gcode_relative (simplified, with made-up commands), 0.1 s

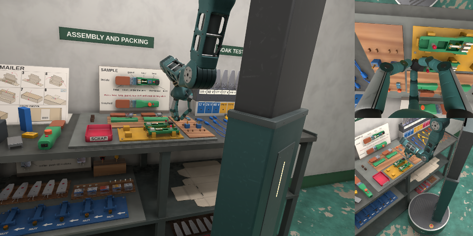R 353 -165 96, 11 -6 -99, 80 60 5, 20, tips 0 -14 153, 18 10 153, -18 10 153. Base. Camera -313 537 357, 67 -70 -27, -70 -71 8

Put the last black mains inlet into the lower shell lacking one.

G91 G1 X-7.0 Y7.4 Z-1.0 A0.6 B2.0 C4.4 S5.8
